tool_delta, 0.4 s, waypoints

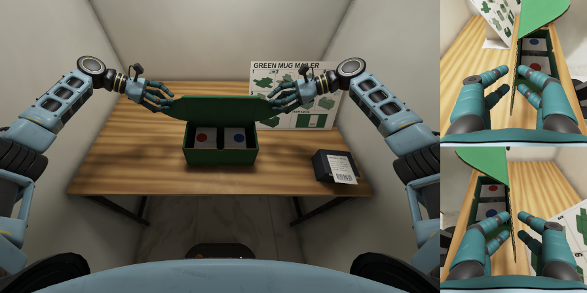R 192 378 467, -84 54 11, 10 -5 99, 12, tips 18 -14 131, 19 14 131, -19 15 131, -19 -15 131. L -188 377 470, 84 54 10, 8 5 -100, 13, tips 19 14 131, 19 -16 131, -19 -15 131, -19 15 131. Base. Head 0 54. Camera 1385, 0 81 58, 100 0 0

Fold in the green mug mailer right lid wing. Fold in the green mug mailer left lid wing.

R499497500493500503488t500508500i500492500m500492500r500508500 L499503500506500496487t500492500i500506500m500508500r500494500 B500500500 E501500
